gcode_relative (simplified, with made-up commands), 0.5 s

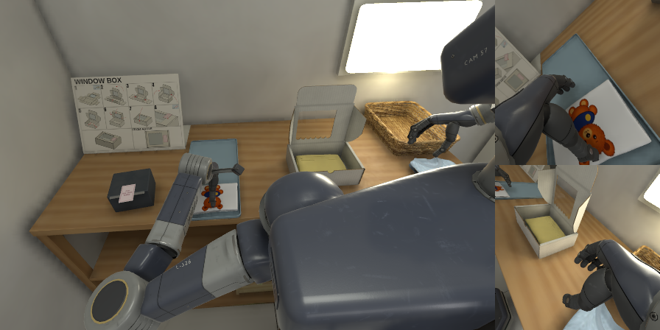R 441 -274 941, -13 32 -94, 81 57 8, 60, tips 15 9 125, 21 84 125, 5 84 126, -13 85 122, -28 87 109. L 435 386 815, 7 0 -100, -100 2 -7, 96, tips 15 19 119, 21 -113 120, 4 -114 121, -12 -114 118, -28 -111 97. Base. Camera -138 299 1400, 76 -3 -65, -6 -100 -2

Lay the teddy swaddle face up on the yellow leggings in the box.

T1 G91 G1 X-0.3 Y0.0 Z0.1 A0.0 B0.0 C0.0 S60.2
T2 G91 G1 X-18.7 Y0.4 Z-3.3 A0.1 B2.2 C0.0 S96.0
